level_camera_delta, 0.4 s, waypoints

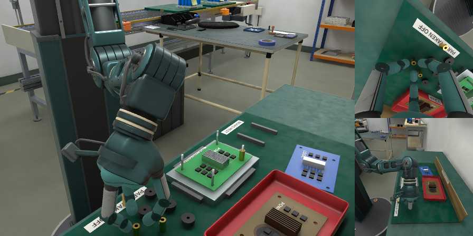R -69 367 361, 0 100 1, 60 -1 80, 23, tips 0 -20 152, 17 10 153, -17 10 153. Base. Camera 428, 0 46 89, 100 0 0

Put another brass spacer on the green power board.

R501521500499501500500t500500501i500500500m500500500 B500500500
